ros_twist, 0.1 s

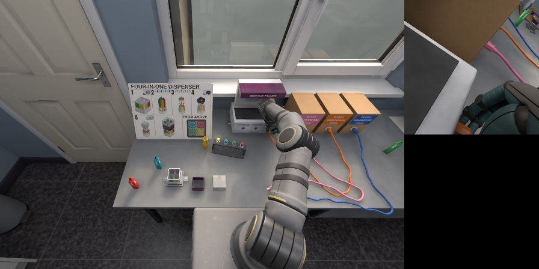R 602 -211 50, 16 13 -98, -19 -97 -16, 9, tips 10 27 104, 21 49 106, 6 49 106. Base. Head 0 52. Camera 15 158 772, 62 0 -79, 0 -100 0

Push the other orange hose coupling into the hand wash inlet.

twist: {linear: {x: 0.000, y: 0.000, z: 0.000}, angular: {x: 0.00, y: 0.00, z: 0.00}}
gripper: {position: 0.000}
thumb: {thumb_x: -0.007, thumb_y: -0.106, thumb_z: 0.035}
index: {index_x: 0.019, index_y: 0.080, index_z: 0.020}
middle: {middle_x: 0.004, middle_y: 0.085, middle_z: 0.025}
cmd_vel: {linear: {x: 0.000, y: 0.000}, angular: {z: 0.00}}
head: {pan: 0.00, tilt: 0.00}
